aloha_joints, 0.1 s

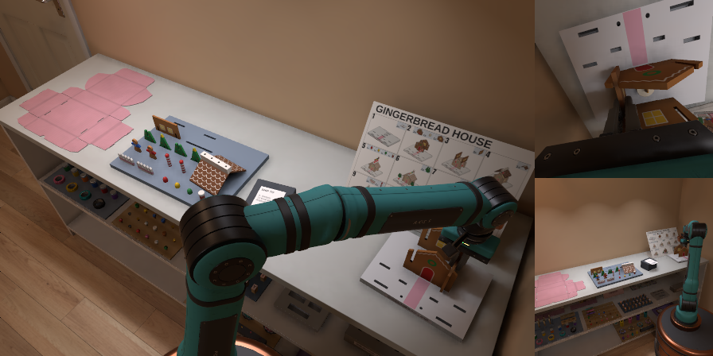R joints 57 6 102 0 72 -33, 408 -539 78, 0 0 -100, 41 91 0, 6. Camera -227 -277 959, 66 21 -72, 25 -97 -5
[0.998, 0.096, 1.784, 0.000, 1.260, -0.574, 0.06]

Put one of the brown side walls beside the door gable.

[0.998, 0.097, 1.784, -0.001, 1.261, -0.573, 0.23]
